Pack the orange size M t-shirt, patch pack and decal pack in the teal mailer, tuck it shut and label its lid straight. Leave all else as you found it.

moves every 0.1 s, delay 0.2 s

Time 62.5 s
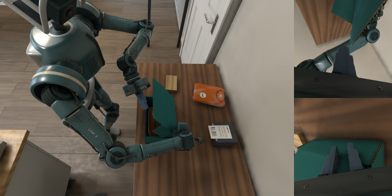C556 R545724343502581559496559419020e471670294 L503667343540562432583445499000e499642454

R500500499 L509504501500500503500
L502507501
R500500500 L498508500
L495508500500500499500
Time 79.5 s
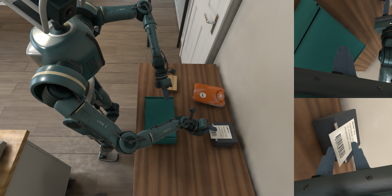C556 R590720339586550500550414500026e480668305 L532705380527577442533436431000e496631476

hold
hold
hold
hold
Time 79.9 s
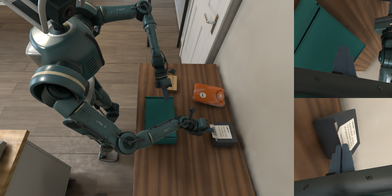C556 R590719339587550500550413500000e480668305 L532705380527577442533436431000e496631476

R500498500
R498491500
R496485500
R494482500
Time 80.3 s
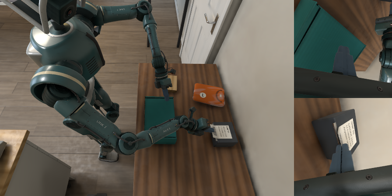C556 R590717339587550500550413500000e480667304 L533705380527577442533436431000e496631476

R495475500
R496469499
R492467501500500498500
R484470504500500496500e493492483
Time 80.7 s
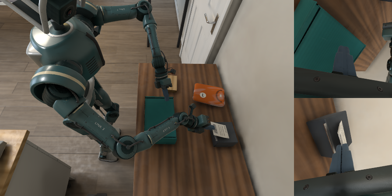C556 R588707339587550500550413500000e479663298 L532705380527577442533436431000e496631476

R470481509499498494500e485499480
R458492513498496493500
R451499514498496493500
R450502515499497493500
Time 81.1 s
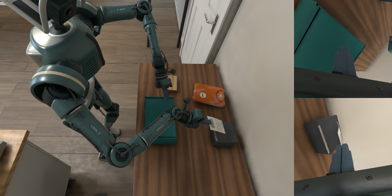C556 R575698343590543502543410503000e473663290 L532705380527577442533436431000e496631476

R451504516500498494500
R451505517500499494500
R450505517500499494500e480513495
R450506517501500494500e481514498
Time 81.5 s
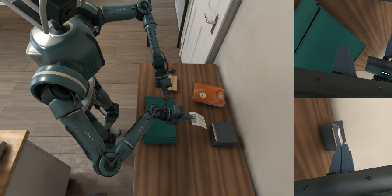C556 R554698349594534504534406505000e462669285 L532705380527577442533436431000e496631476

R451506516501501494500e481517502
R451506517501502494500e481519506
R451505516502503494500e481521510
R452505516502504494500e481522513
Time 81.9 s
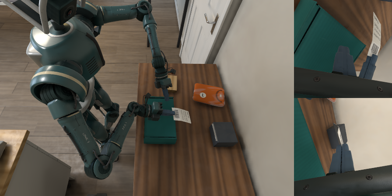C556 R532700357597526503526403503000e453676285 L532705380527577442533436431000e496631476

R460505513501505495500e484520514
R470504510501504496500e488516512
R484502505
R495501501500501499500
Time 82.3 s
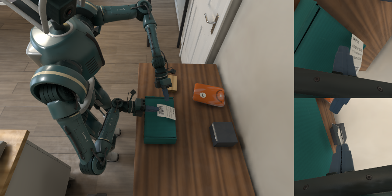C556 R513702363598518498518402499000e446684290 L532705380527577442533436431000e496631476

R500500500
hold
R500501500
R500510499
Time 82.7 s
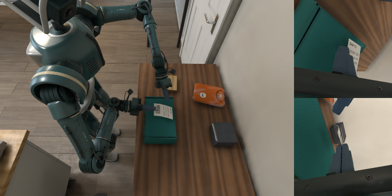C556 R513702363598518497517402499000e446685291 L532705380527577442533436431000e496631476

R499518499
R496519499
R494518500
R495515500
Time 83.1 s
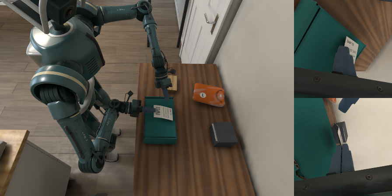C556 R512708362598517497517402499000e444686291 L532705380527577442533436431000e496631476

R496514500
R497513500
R497511500
R498506500
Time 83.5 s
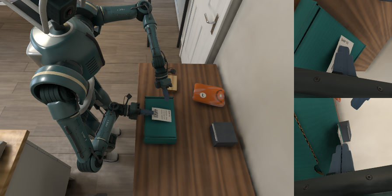C556 R510715362598517497517402499000e442687292 L532705380527577442533436431000e496631476

hold
hold
L501505488500501500500
L502509476
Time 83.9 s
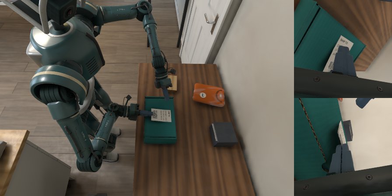C556 R509716362598517497517402499000e442688293 L532705380527577442533436431000e496631476

L502512469500502500500
L502512470
R500500500 L502512474500501500500
L501513479500501500500
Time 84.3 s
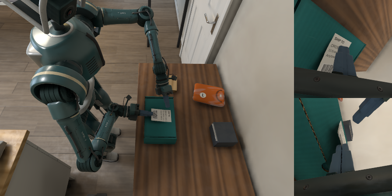C556 R510716362598517497517402499000e442688293 L533710367526577441532436430000e499635465

L501513487
L500514493
L500514496
L500514497
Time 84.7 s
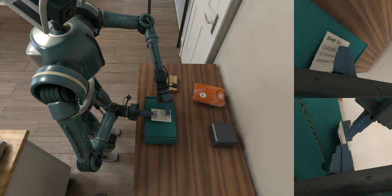C556 R510716362598517497517402499000e442688293 L534716362525577441531436430000e499640458

L500508499
hold
hold
R500500501500500500516
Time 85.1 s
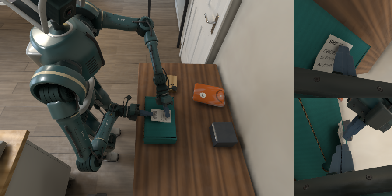C556 R510716362598517497517402499000e442688293 L534718361526576441530435430000e499642457

L500506500
R500500500
hold
hold
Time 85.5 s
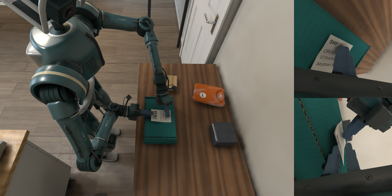C556 R510716362598517496517401499016e442688293 L534718361526576441530435430000e499642457

hold
R500499500
R499497500
R494497499
R486498499e496499498
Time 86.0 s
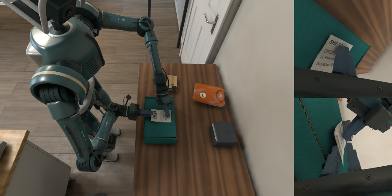C556 R509715363598517497517401499016e442688293 L534718361526576441530435430000e499642457

R480499500e494500498
R478500500e494500498
R481496494504501503500e500493491 L498501500
R489487481509502508500e501482478 L495491501
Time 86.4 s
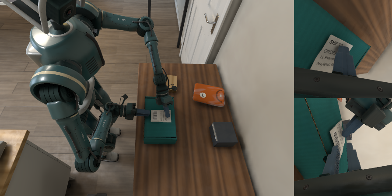C556 R502714363598517497517402499016e439688292 L534718361526576441530435430000e499642457

R498484470514503513500e494474468 L486487501
R507489464518506515500 L476492501
R515494463520508516500 L476504500
R522498464521509515500 L488513500
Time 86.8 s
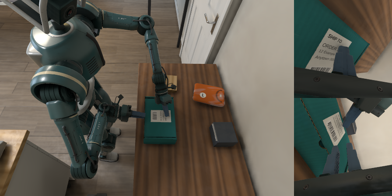C556 R499710353595532497531407483016e438677279 L529714361525577441531436430000e499641460

R524502467521510515500 L496514500
R525503471521511514500
R525503476521511513500 L497499500
R525503479521510513500 L493489500
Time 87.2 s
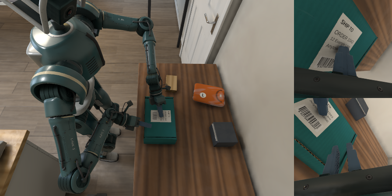C556 R508709338585553497545426450016e438662269 L524718361526576441531436430000e498645461

R523500484521510513500 L485486500
R521498488522511512500 L477493501
R518496492522510512500 L478505501
R515494495522510511500 L488514500
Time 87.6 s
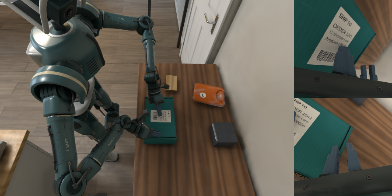C556 R518710330573568504546456423016e439654266 L519714361525577441531436430000e497645463

R511491499521510511500 L496514500
R506490502519508510500 L499508500
R503491503514505507500
R501497502507502503500
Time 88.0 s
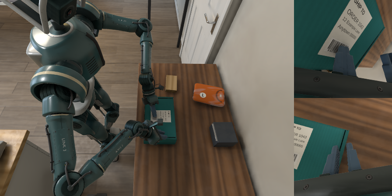C556 R524707329563576517537490408016e440650264 L515718361525576441531436430000e496649463

hold
hold
hold
hold
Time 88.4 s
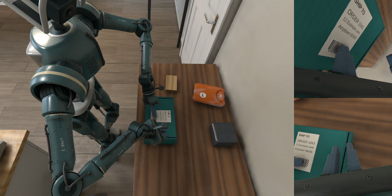C556 R525705329560577523534501406016e440649264 L515718361526576441531435430000e496649463

hold
R500501500
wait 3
R500499500500500500540 L499489500500500500540
R500498500500500500540 L499475501500500500540e505480503
R500497500500501500540 L498467506500500500540
R500498500500500500540 L494469515500499500540
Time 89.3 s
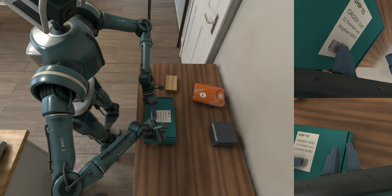C556 R525705329560577523534501406022e440649264 L514715361526576441531435430005e497645464

R500500500500500500540 L487475528499498500540
R500501500500500500535 L481482539498498500540
L478486545499499500540
L478487546500499500535
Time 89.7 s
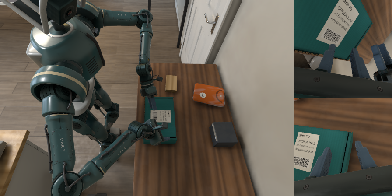C556 R525705329560577522534501406058e440649264 L510703370527576440532435431041e495639478

L477486545500500500500
L478484542501502500500
L481484535502503500500
L486487525502503501500
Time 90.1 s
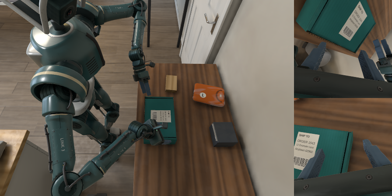C556 R525705329560577523534501406080e440649264 L500696390528575440533434432077e484633498

L492493513
R500500500
hold
hold
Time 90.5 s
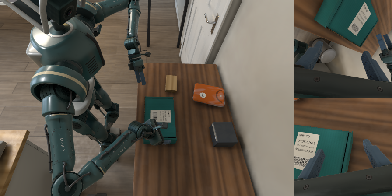C556 R525705329560577522534501406080e440649264 L495692399525576441531436430080e479629504

hold
hold
R500499500
hold
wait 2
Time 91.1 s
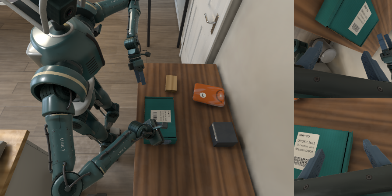C556 R525705329560577522534501406080e440649264 L496692399525577441531436430080e479629504

hold
hold
hold
hold
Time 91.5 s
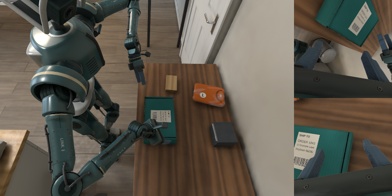C556 R525704329560577522534501406080e440649264 L496692399525577441531436430080e479629504

hold
hold
hold
hold
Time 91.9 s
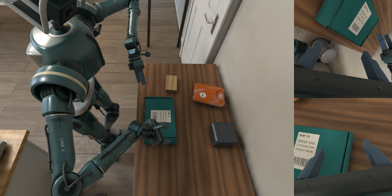C556 R525704329560577522534501406080e440649264 L496692399525577441531436430080e479629504

done
